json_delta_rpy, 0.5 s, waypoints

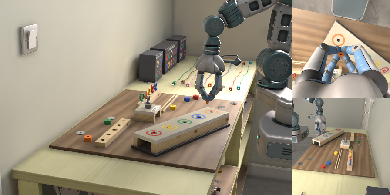R 375 -61 135, 1 0 -100, 57 82 1, 6, tips 0 -12 155, 11 0 156, 0 13 156, -13 0 156. Base. Camera 112 1625 614, 27 -92 -28, -96 -29 3

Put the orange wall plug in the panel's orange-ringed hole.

{"arm": {"position": {"x": -15.4, "y": -16.8, "z": 2.0}, "rotation": {"roll": -0.2, "pitch": 0.4, "yaw": 0.0}, "grip": 0.00, "thumb": {"thumb_x": 0.0, "thumb_y": 6.5, "thumb_z": -3.5}, "index": {"index_x": -12.2, "index_y": 0.0, "index_z": -7.0}, "middle": {"middle_x": 0.0, "middle_y": -9.0, "middle_z": -5.0}, "ring": {"ring_x": 12.9, "ring_y": -1.0, "ring_z": -6.9}}, "base": {"forward": 0.1, "left": 0.0, "turn_left": 0.0}}
